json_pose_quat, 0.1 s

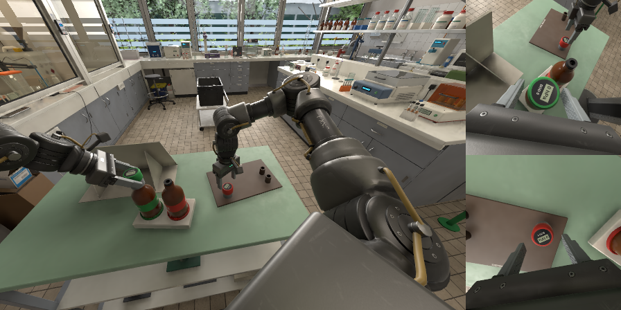R 488 -328 104, 1 1 -100, -12 99 1, 72. L 606 -31 234, -6 -63 -77, -100 9 0, 74. Head -39 38. Camera 117 -55 616, 60 -50 -62, -64 -77 0
{"right": {"position": [0.488, -0.328, 0.104], "rotation": [0.003, -0.060, 0.998, 0.003], "gripper": 0.072}, "left": {"position": [0.606, -0.031, 0.234], "rotation": [0.249, 0.634, -0.696, 0.227], "gripper": 0.074}, "head": [-0.689, 0.672]}

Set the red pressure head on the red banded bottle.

{"right": {"position": [0.488, -0.327, 0.105]}, "left": {"position": [0.607, -0.016, 0.250]}}
